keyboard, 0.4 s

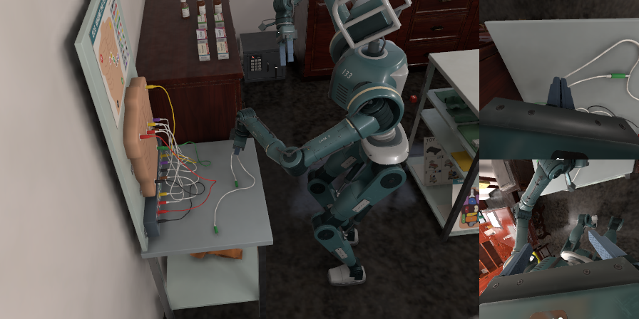R 143 853 1473, 4 80 -60, -15 59 79, 110. L -63 1215 1368, -22 97 13, -15 10 -98, 1. Base. Camera 2028, -3 68 73, 100 4 0

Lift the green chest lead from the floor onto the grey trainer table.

L> a4 f37 w33 i1 x1
